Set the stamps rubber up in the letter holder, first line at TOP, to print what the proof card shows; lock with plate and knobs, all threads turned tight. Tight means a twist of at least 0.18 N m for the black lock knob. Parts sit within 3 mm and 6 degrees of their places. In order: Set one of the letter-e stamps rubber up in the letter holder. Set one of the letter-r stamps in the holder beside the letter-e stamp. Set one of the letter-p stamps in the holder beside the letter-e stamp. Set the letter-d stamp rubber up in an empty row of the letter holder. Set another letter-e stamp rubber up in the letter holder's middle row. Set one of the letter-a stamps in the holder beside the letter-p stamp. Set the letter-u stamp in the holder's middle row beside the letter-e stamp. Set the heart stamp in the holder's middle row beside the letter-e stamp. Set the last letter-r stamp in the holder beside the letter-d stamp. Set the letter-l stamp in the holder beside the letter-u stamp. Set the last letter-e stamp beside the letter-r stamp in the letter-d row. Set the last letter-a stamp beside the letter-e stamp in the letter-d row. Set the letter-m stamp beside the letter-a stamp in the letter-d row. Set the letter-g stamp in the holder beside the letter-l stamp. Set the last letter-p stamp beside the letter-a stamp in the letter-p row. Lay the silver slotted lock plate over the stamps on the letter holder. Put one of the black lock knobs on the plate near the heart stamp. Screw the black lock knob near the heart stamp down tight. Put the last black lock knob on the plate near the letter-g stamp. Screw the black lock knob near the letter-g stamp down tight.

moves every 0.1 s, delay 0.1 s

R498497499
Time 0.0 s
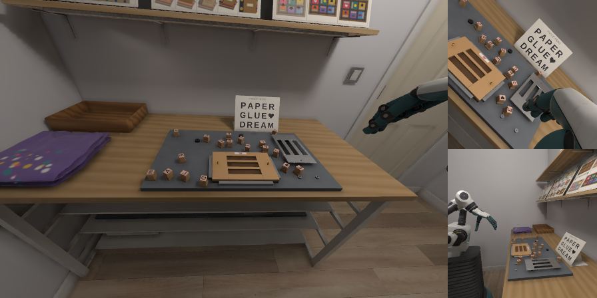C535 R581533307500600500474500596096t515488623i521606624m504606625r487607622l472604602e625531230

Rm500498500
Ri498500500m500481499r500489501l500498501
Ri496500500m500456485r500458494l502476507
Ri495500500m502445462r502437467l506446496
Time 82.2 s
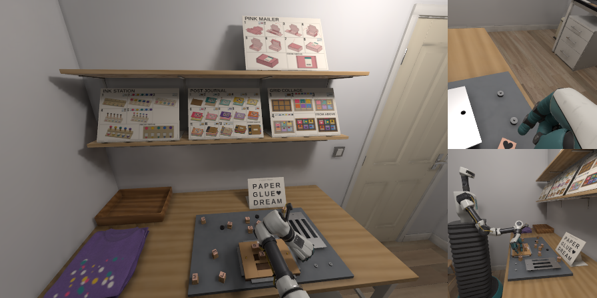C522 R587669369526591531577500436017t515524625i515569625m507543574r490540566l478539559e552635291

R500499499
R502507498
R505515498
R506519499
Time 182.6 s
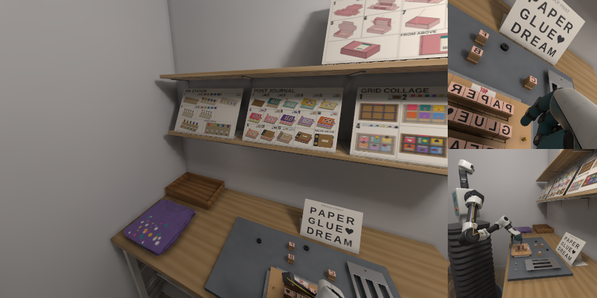C521 R574662316501600500570499572039t515509624i516584626m506543573r490540564l478540557e588630225

R497500498500502501500l501500501
R499500501
R498499501499500500500l500500501
hold
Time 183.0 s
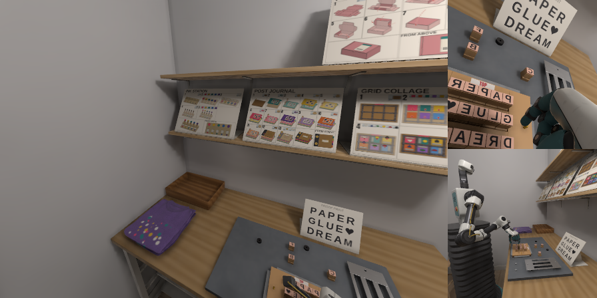C522 R573662314500600500572500569040t515509624i516584626m506543574r490541566l479540558e586630224

Rl500499501
hold
hold
R498500501
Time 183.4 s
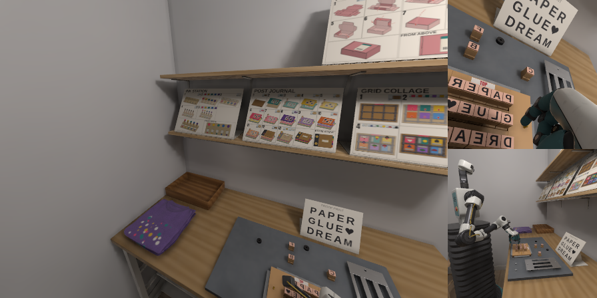C521 R573662314500600500572500569040t515509624i516584626m506543574r490541566l478539560e586631224

hold
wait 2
R498499501t500499500i500503499m500500501
Rt500488500i500515497m500504513r500500503l501500501
Rt499473496i502529492m498527535r498509529l501500515
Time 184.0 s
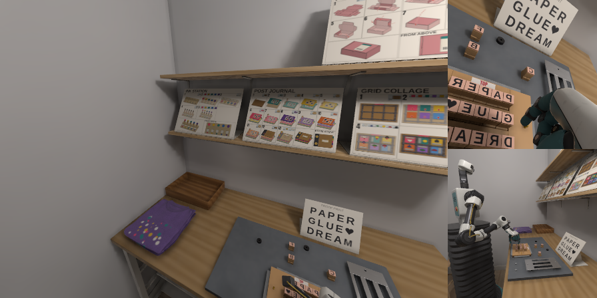C521 R573662314500600500572500569041t515509624i515585625m506543575r490541566l478539560e585631224

R498499501t499463488i505536487m498565538r496544548l497521541
Rt500467483i505531485m499578520r493582536l490561540
Ri504519489m500557501r497574513l490584508
Rr502544494l494565484
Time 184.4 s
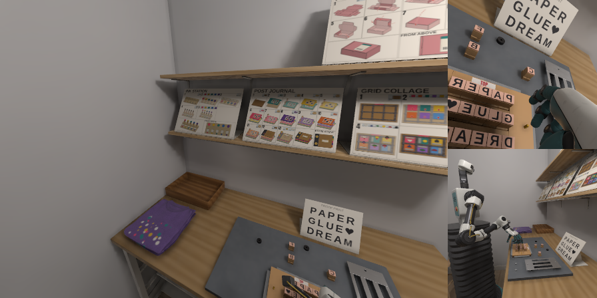C521 R573662314500600500572500570096t515469612i520625611m504613615r484599616l473576607e585631224

Rt500497497m500511495r504516493l498530480
Rm500506497r502510494l500508491
R501499503500502500500
R506500508500506500500
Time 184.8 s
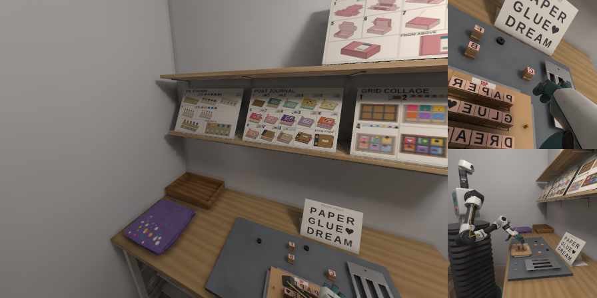C521 R573662314500600500572500569096t515464607i521630607m504630609r488629606l469624584e586631225

R515501515500512500500
R527502522500519500500
R538502526500524500500
R545502526500527500500
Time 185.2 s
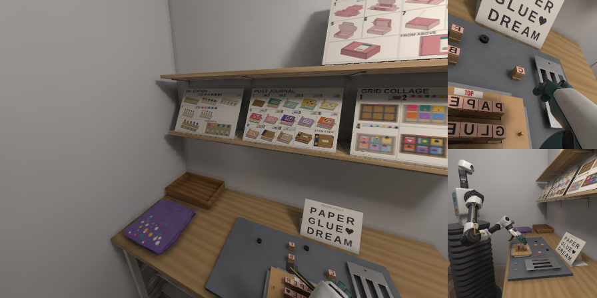C521 R583664321499600500586500552096t515463607i521630607m504630608r487631604l469625584e600624239

R549501524500529499500
R553501521500530499500
R555501517500529500500
R559501513500529500500
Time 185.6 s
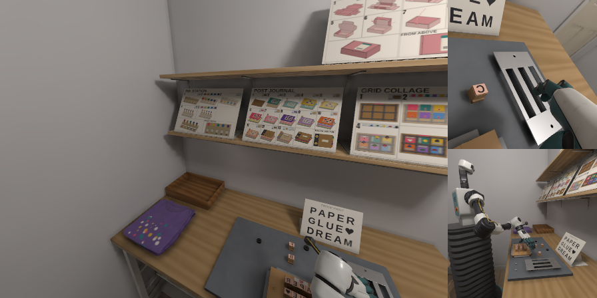C522 R604665331500600500599500511096t515463607i521630607m504630608r487631604l469625584e615604257

R561504510500528499500
R562510508500527499500
R552514503500522500500
R535513500500515500500
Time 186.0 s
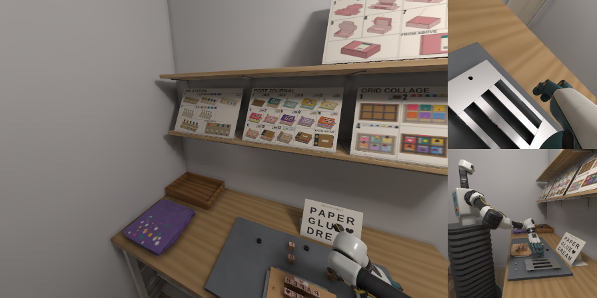C522 R631669335499600500595501470096t515463607i521630607m504630608r487631604l469625584e614603264

R519509499500508499500
R505504498500503499500
hold
R498499499
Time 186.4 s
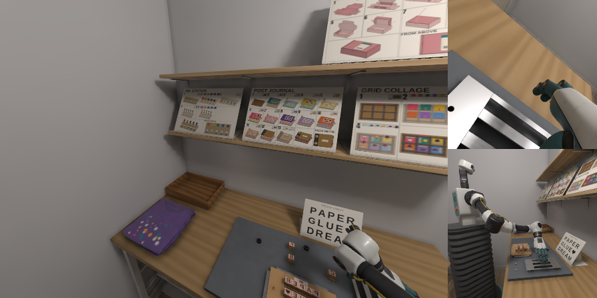C522 R639672335499600500592501460096t515463607i521630607m504630608r487631604l469625584e611607265

hold
R498504500
R498513500
R498520501500501500500
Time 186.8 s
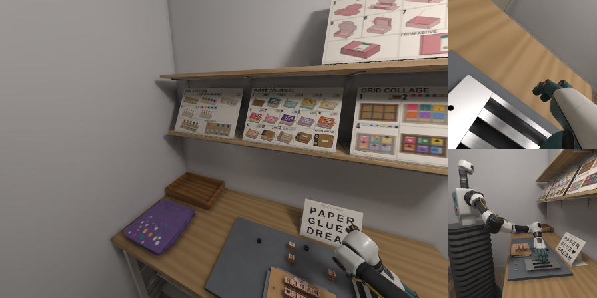C522 R639674335500600500592501460096t515463607i521630607m504630608r487631604l469625584e609611265

R498522500
R497519500
R498512500
R499505500t500505504i500493505m500495504r500495505l502496505
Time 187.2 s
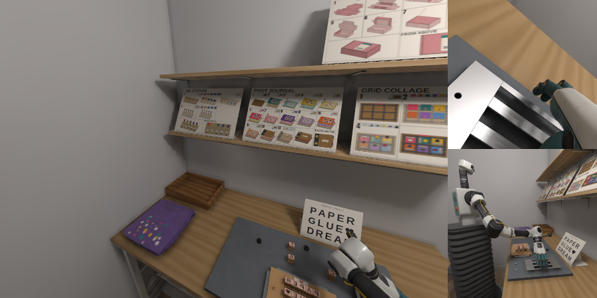C522 R638683336499600500591501459096t515463607i521630607m504630608r487631604l469625584e602619266

hold
Rt500504504i500493505m500495504r500495504l502496505
Rt500503503i500495504m500496504r500494504l501495505
Ri500501500m500496504r500495504l501495505
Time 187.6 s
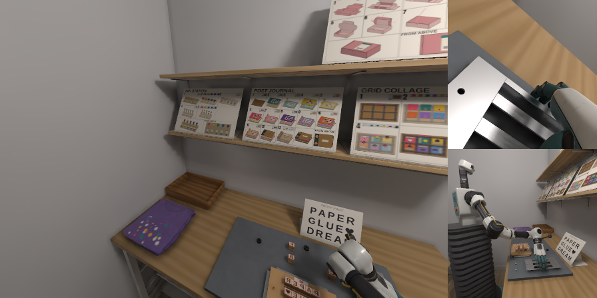C522 R638684336499600500591501459096t515468611i521624612m504625612r487626609l471621589e602619267

Rt500503502m500495504r500496504l501496504
Rt500503502i500502498m500495504r500496503l500496503
Rt500504502m500494504r500500499l500496504
Rt500503502m500494504r500501499l500496504
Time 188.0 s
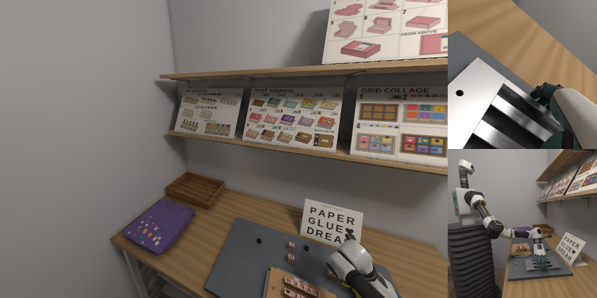C522 R638684336500600500591501459096t515472614i521625612m504620618r487620613l472614595e602619267

Rt500504502m500499500l500496504
Rt500504503l500495503
Rm500501499l500491506
Rt500503502l500496503
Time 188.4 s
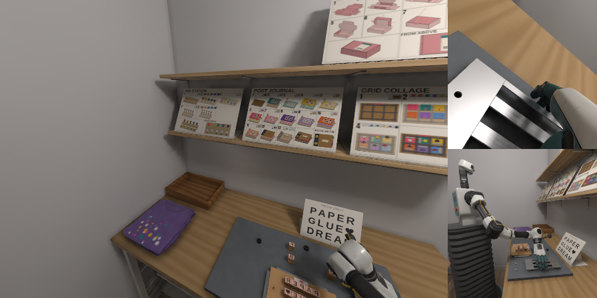C522 R638684336499600500591501459096t515477617i521625611m504618618r487622612l472608599e602619267

Rl500496503
Rt500502501l500497502
Rt500502501
Rt500502501l501497502
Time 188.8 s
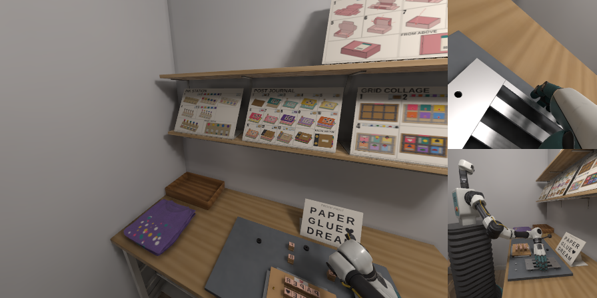C522 R638684336499600500591501459096t515479618i521625611m504618619r487622612l472603603e602619267

Rt500502501l501496502
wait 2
Rt500501501l500498501
Rt500499499l499505497
Rt500503500i500497501m500498500r500499501l499515491
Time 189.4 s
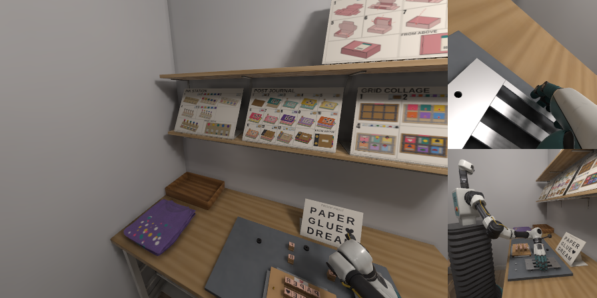C522 R638684336500600500591501459096t515481619i521625611m504618619r487622612l472599605e602619267

Rt500508502i500495503m500496501r500498501
Rt500511503i499494503m500496501
Rr500498501
Rt500507502m500496501
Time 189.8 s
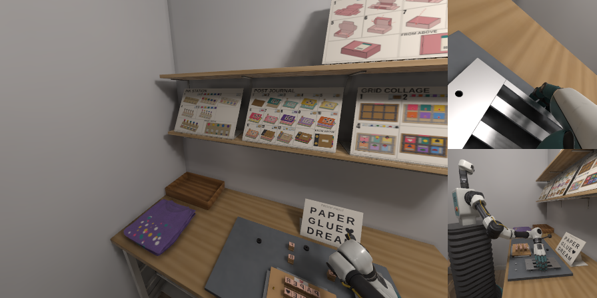C522 R638684336499600500591501459096t515485620i521620614m504617619r487620613l471613596e602619266

Ri500498501m500495502
R499497499r500499501
R499496499
R499491500
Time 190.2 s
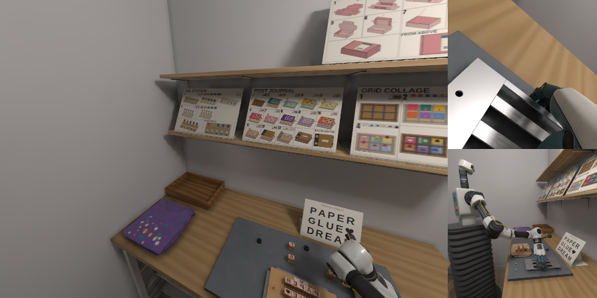C522 R638684336499600500591501459096t515485620i521619614m504617619r487619614l471613596e602619266

R499483500r500498501
R498472500500499500500
R495462500500498500500
R482460502500491500500
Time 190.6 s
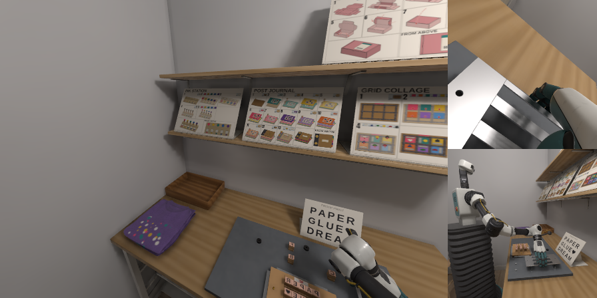C522 R638673336500600501592501461096t515485620i521619614m504617619r487619614l471613596e610609265

R463467504499482500500
R445477505499473501500
R433489505499465501500
R429497503500461501500t498507502i501498501
